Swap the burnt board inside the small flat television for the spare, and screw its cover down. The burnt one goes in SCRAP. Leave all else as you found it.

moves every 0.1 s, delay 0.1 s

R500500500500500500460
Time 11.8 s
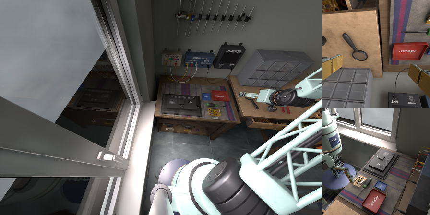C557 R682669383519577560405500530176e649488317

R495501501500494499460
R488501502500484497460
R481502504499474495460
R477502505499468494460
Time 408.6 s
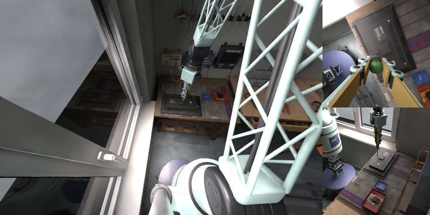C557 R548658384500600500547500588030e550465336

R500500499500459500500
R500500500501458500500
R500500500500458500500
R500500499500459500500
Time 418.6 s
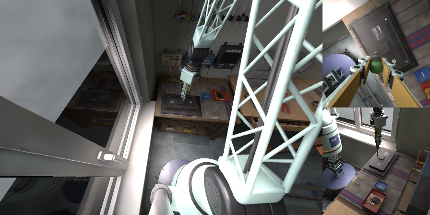C557 R548659384500600500578500563030e550466338

R500503500500542500500
R500503500500542500500
R500503500500542501500
R500503500500542500500
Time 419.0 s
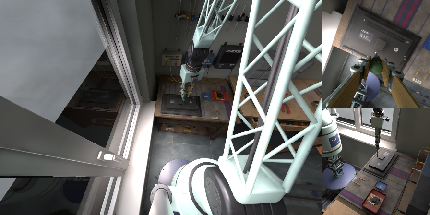C557 R548659384500600500600500507030e550466338

R500503500500542500500
R500503500500542500500
R501503499501542501500
R501503499501543501500
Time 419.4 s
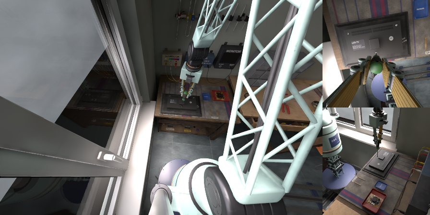C557 R548659384500600500585500448030e550466338

R500503500500542500500
R500503500500542500500
R500503500500542500500
R501503499501542501500
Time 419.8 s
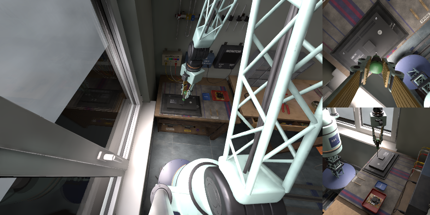C557 R548659384501600500539500408030e550466338

R500503500500542500500
R500503500500543500500
R500503500500542500500
R500503499501531500500
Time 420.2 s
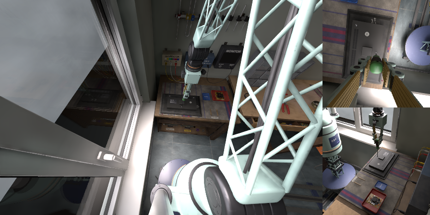C557 R548659384500600500478500402030e550466338

R500503500500515500500
hold
hold
R500502499
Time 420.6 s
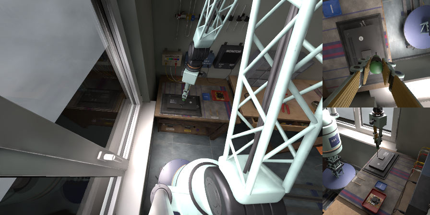C557 R548659384500600499459499409030e550466338

R500499499
R500496500500498500500
R500495500500483500500
R500497500500467500500
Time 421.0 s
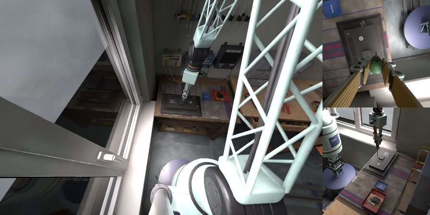C557 R548659384500600500460500408030e550465337

R500500501500460500500
R500500501500461500500
R500499501500461500500
R500499500500461500500
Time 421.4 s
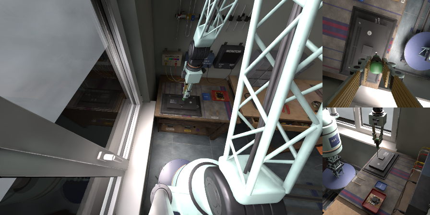C557 R548658384500600500520500402030e550465337

R500500500500460500500
R500500500500460500500
R500500500500461500500
R499500500500461500500
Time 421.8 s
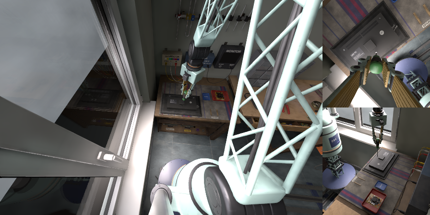C557 R548658384500600500567500425030e550465337

R499500500500460500500
R500500500500459500500
R500500500500459500500
R500500500500459500500
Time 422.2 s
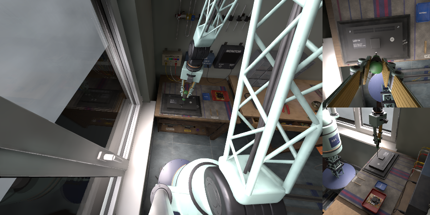C557 R548658384500600500599500484030e550465337

R499499500500459500500
R500499500500459500500
R500500500500459500500
R500500500500458500500
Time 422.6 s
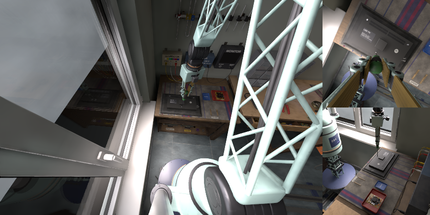C557 R548658384500600500590500544030e550465337

R499500500500458500500
R500500500500459500500
R500500500500459500500
R500500499500459500500
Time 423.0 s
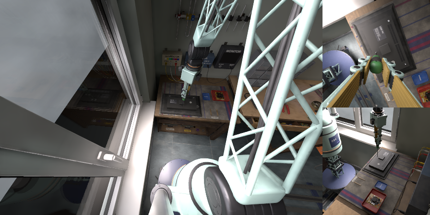C557 R548658384500600500547500588030e550465337

R500499499500459500500
R500500500500458500500
R500500500500458500500
R500500500500459500500
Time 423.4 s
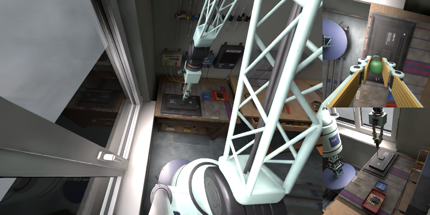C557 R548658384500600500486500599030e550465337

R500499499500459500500
R500499499500458500500
R501500500500458500500
R501500500500458500500
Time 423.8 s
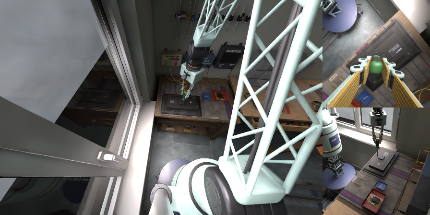C557 R548658383500600500437500578030e550465336

R500501500500459500500
R500502500500464500500
R500505500500481500500
R500505499500501500500
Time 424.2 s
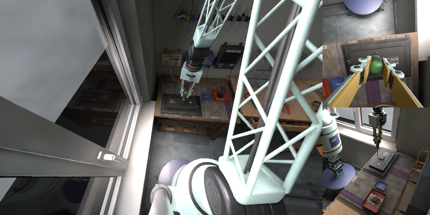C557 R548659384500600500403500525030e550466337

R500503500500522500500
R500503500500535500500
R500503500500541500500
R500503500500542500500
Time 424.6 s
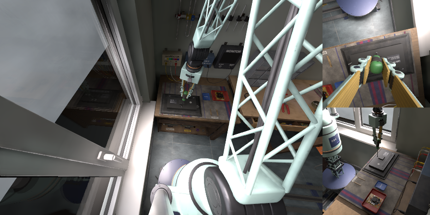C557 R548659384500600500417500556030e550466338

R500503500500542500500
R500503500500542500500
R499503500500542500500
R499503500500542500500
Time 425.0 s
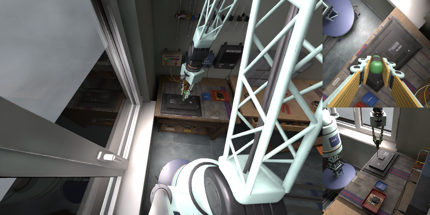C557 R548659384500600500465500594030e550466338

R500503500500543500500
R500503500500543500500
R500503500500542500500
R500503501500542500500
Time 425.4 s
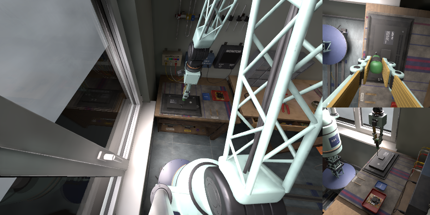C557 R548659384500600500527500596030e550466338

R500503500500542500500
R500503500500542500500
R500503500500542500500
R500503500501542500500
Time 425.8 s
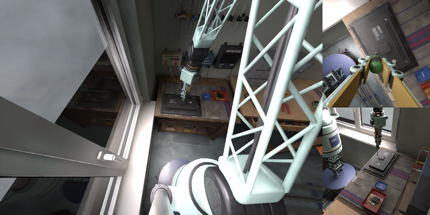C557 R548659384500600500572500569030e550466338

R501503500500542500500
R501503500500542501500
R500503500500542500500
R500503500500542500500
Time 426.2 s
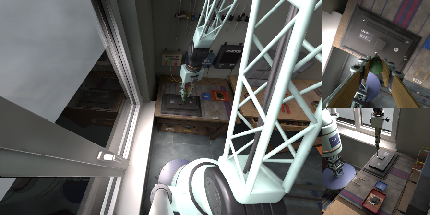C557 R548659384500600500600500507030e550466338

R500503500500542500500
R501503500500542500500
R500503499500542500500
R500503500500542500500
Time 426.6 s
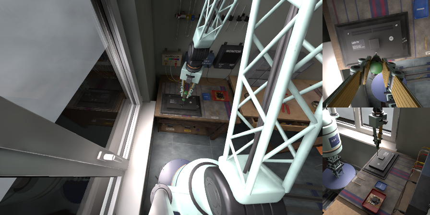C557 R548659384500600500585500448030e550466338

R500503499501542500500
R501503500501543500500
R501503500500542501500
R500503500500542501500
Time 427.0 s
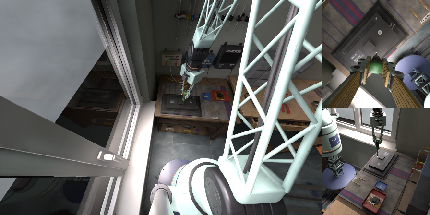C557 R548659384501600500539500408030e550466338

R500503499501542500500
R500503499501543500500
R500503500500542500500
R500502500500531500500
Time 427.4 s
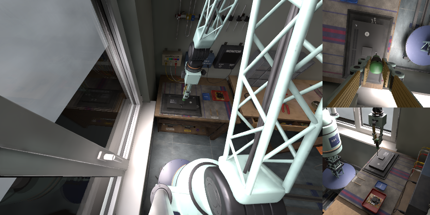C557 R548659384500600500478500402030e550466338

R500502500500515500500
hold
hold
hold
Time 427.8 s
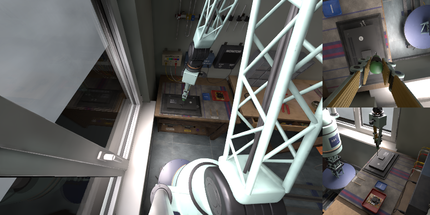C557 R548659384500600500459500409030e550466338

R500499500
R500496500500498500500
R500495500500483500500
R500497500501467500500
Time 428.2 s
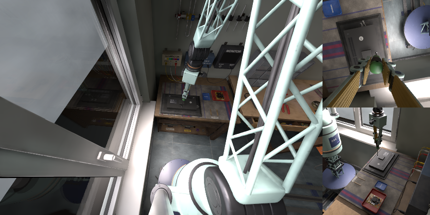C557 R548659384500600500460500408030e550466337

R500499501500460500500
R500500500500461500500
R500500500500461500500
R500500500500461500500
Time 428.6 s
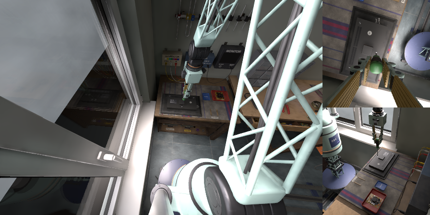C557 R548658384500600500520500402030e550465337

R500500500500460500500
R500500501500460500500
R500499501500461500500
R499499500500461500500
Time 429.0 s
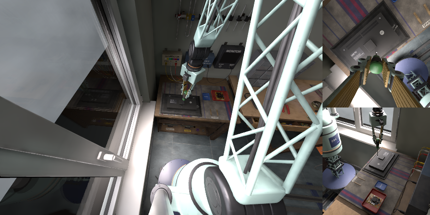C557 R548658384500600500572500430030e550465337

R499500500500460500500
R500500500500459500500
R500500500500459500500
R500500500500459500500
